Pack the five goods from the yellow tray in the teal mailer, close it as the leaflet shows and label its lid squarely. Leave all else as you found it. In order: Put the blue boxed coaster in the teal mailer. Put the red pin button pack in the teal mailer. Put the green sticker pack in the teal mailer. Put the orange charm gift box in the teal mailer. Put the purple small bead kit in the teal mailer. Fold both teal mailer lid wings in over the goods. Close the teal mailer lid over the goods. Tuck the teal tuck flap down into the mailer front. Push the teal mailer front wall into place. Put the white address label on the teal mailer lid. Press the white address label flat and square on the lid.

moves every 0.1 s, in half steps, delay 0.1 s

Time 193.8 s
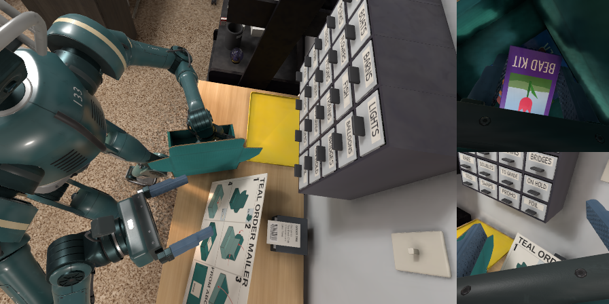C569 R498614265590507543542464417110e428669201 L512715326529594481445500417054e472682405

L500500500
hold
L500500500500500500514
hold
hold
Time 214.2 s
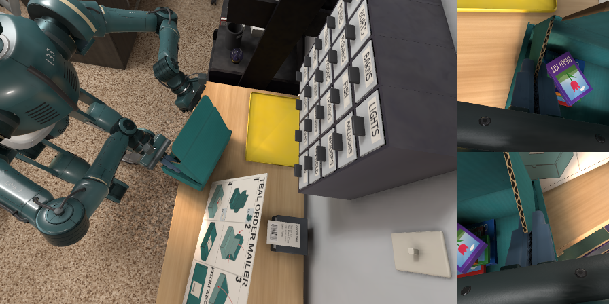C569 R480702305577549460452503412002e427645261 L503692357567568470463496407002e456676445

L499504496
R503500506 L499504496501502501500
hold
hold
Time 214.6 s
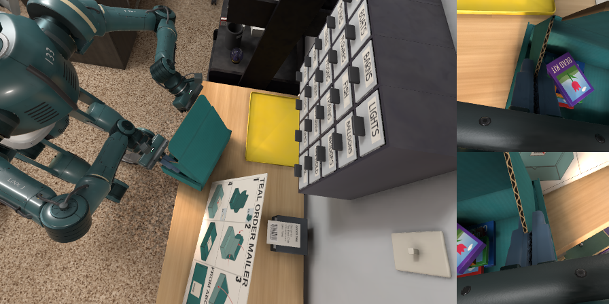C569 R480702305578548459452503412002e427644261 L503692357567568470463496407002e456676445

L499502496503504500514
hold
R501500504500498500500
L503500500500500500500
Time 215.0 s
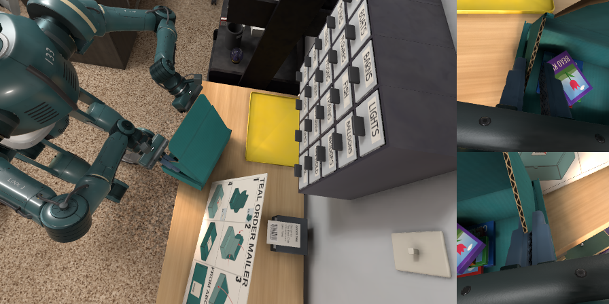C569 R480702305578548460453503412002e427644261 L503693356567568470461497408016e456676444

hold
hold
hold
R501500501 L480480508
L460458516
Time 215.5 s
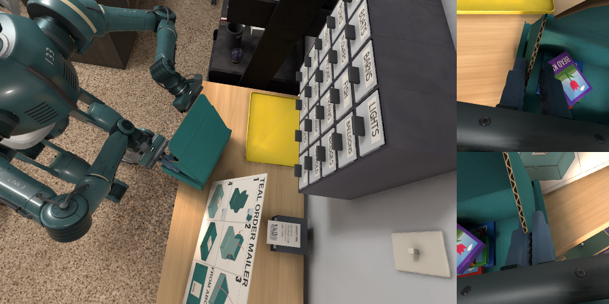C569 R480702306578548460453503412002e427644261 L501692357567568470462497408017e456675445

L442436520500502503500
L433424517501506504500
L432412505501516507500
L439406492501524513500
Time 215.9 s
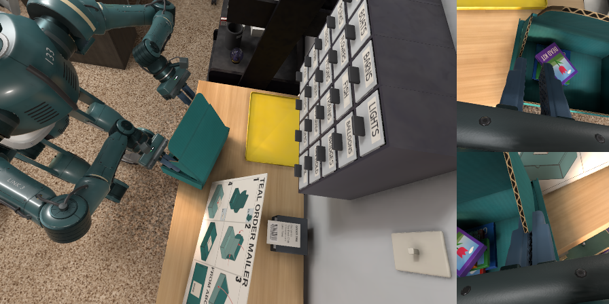C569 R480702306578549461454503411002e427644261 L488676360564569466457496410016e458669447

L457400472503534517500
L477398456505540517500
L497406439507544513500
L517416428508544509500
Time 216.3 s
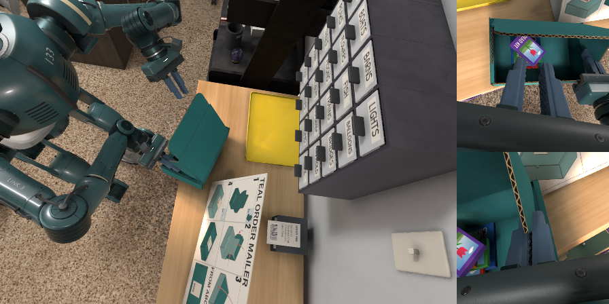C569 R480702306578549461454503411002e427644261 L482656352545577454435493425016e466659437

L532436418511542503500
L541460416513538499500
L539494423511530497500
L533524437507520496500
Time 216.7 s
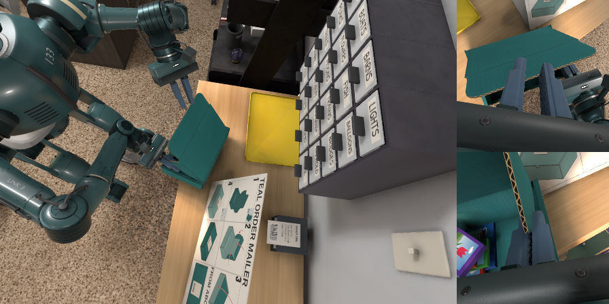C569 R480702306578549461454503411002e427644261 L489647335530582451417498445016e472651419

L525550457504510496500
L517560472
L510542487
L504516496
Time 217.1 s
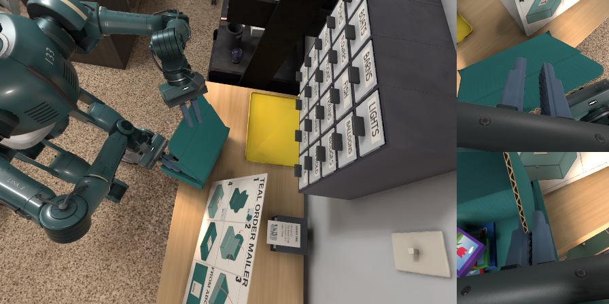C569 R480702306578549461454503411002e427644261 L493656328529582451414500449016e472655415

hold
hold
L487518507
L473532512
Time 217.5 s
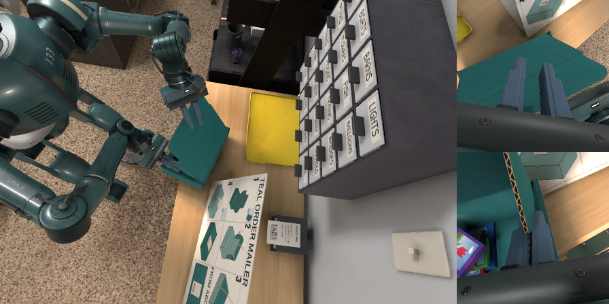C569 R480702306578549461454503411002e427644261 L492658328529582451414500449016e472656416

L464536515499502499500
L462532515499506499500
L459534515500510500500
L456538512503514500500
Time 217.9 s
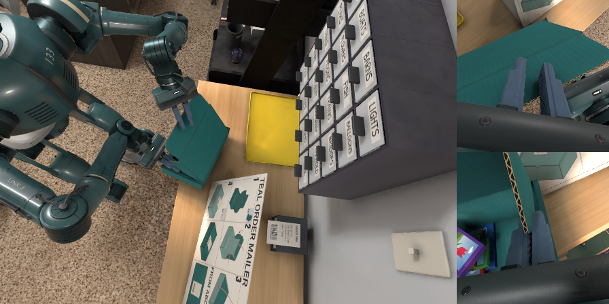C569 R480702306579548461454503411002e427644261 L485665331529581449413501451016e470661422

L457542508504516501500
L460546502504516501500
L469546500504514501500
L476536498501510501500
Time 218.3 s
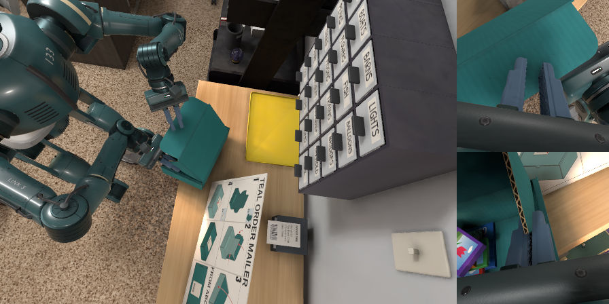C569 R480703306579548461454503411002e427645261 L478673332524582448408502461016e468666425

L494508500501502501500
L510484502501496501500
L514482500501494501500
hold
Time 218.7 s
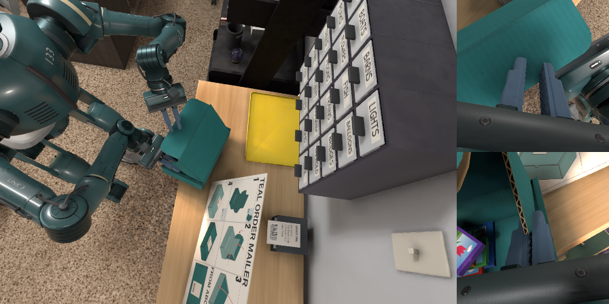C569 R480703305578549461454503411002e427644261 L478672332524582449408502460016e469665425

hold
hold
R499498501499500499514
hold
hold
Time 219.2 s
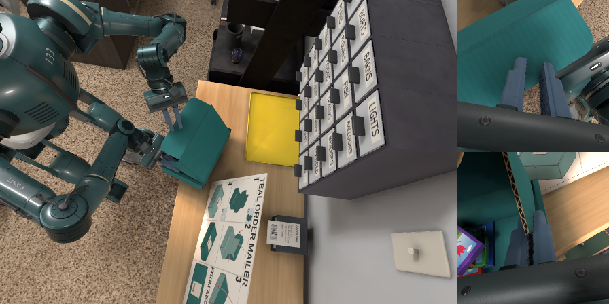C569 R480702305578549461454502411013e427644261 L478672332524583449409502459016e469665425

hold
hold
hold
R479488510e505474514
R456472521e509444527
